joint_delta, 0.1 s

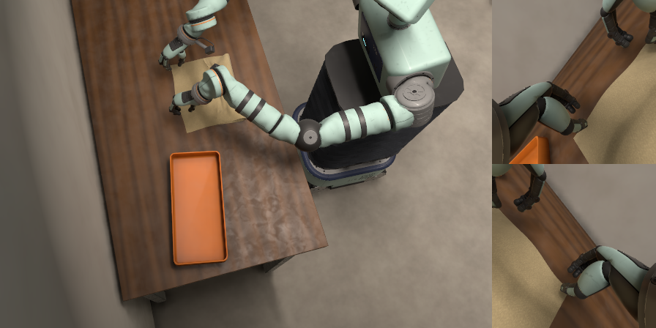R joints 113 47 -98 68 -113 55 -147, 741 -127 49, 0 0 -100, 99 14 0, 21, tips 13 22 105, 18 56 106, 3 57 105. L joints 92 24 -44 58 66 -89 64, 740 34 49, 0 0 -100, -99 13 0, 21, tips 13 -22 104, 18 -56 105, 4 -57 105. Torso joints 109. Base. Camera 812 644 1234, -17 -31 -93, -97 24 9

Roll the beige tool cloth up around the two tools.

R497501498507493496511506t500497500i500504500m500503500 L494500498504496503502506t500504500i500497500m500497500
